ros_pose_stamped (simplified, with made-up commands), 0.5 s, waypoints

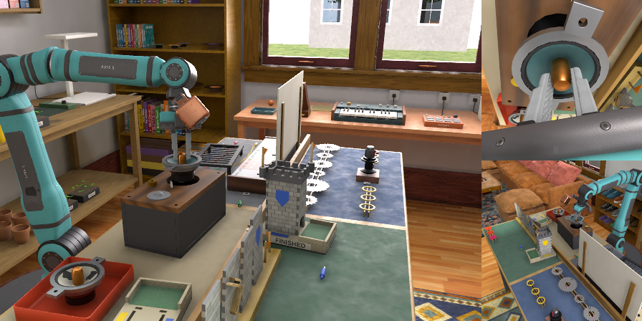R 480 -130 212, 4 -29 -96, 99 16 -1, 23. Base. Camera 697 -1325 604, -4 95 -32, 100 5 0
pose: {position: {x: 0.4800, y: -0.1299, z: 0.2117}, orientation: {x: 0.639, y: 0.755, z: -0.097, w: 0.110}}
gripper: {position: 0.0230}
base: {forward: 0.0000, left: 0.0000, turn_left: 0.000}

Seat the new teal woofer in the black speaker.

pose: {position: {x: 0.4799, y: -0.1299, z: 0.1819}, orientation: {x: 0.639, y: 0.755, z: -0.097, w: 0.110}}
gripper: {position: 0.0001}
base: {forward: 0.0001, left: -0.0001, turn_left: 0.000}
